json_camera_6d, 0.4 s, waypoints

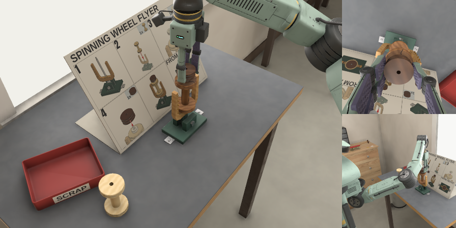R 38 -113 873, 1 70 72, -40 66 -63, 45. Base. Camera 763, -1 -70 -72
{"arm": {"position": [0.038, -0.113, 0.873], "rotation": [0.915, 0.282, -0.287, -0.402, 0.659, -0.635], "gripper": 0.045}, "base": [0.000, 0.000, 0.000]}

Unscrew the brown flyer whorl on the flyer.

{"arm": {"position": [0.039, -0.114, 0.874], "rotation": [0.915, 0.283, -0.288, -0.404, 0.659, -0.635], "gripper": 0.058}, "base": [0.000, 0.000, 0.000]}
